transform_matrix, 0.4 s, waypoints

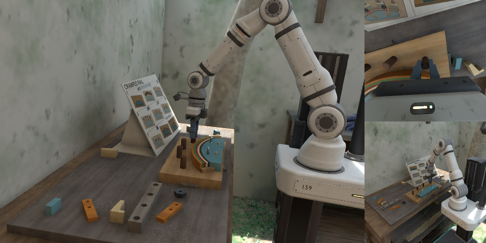R -35 -465 90, 0 0 -100, -100 9 0, 18. Base. Camera 1165 -223 457, -94 -23 -25, -26 96 7
matrix: -0.089 -0.996 0.003 -0.035 -0.996 0.089 0.001 -0.465 -0.001 -0.003 -1.000 0.090; gripper: 0.018
base: 0.000 0.000 0.000

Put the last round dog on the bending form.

matrix: -0.089 -0.996 0.003 -0.036 -0.996 0.089 0.001 -0.465 -0.001 -0.003 -1.000 0.088; gripper: 0.055
